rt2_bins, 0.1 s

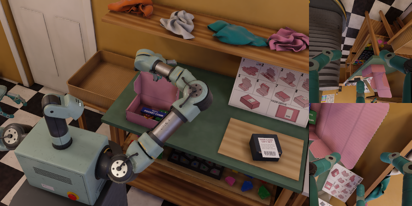R 606 -174 339, 76 -10 -64, 64 -8 77, 86, tips 0 -51 147, 44 25 147, -44 26 147. L 270 443 177, 23 -55 -80, 76 62 -20, 82, tips 0 49 147, 42 -24 147, -43 -25 147. Base. Camera -532 -507 1237, 69 22 -69, 32 -95 2

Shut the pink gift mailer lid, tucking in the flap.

0 128 128 128 128 128 128 101 128 128 128 128 128 128 128 128 128 128 128 128 128 128 128 108 128 128 128 128 128 128 128 128 128 125 132 129
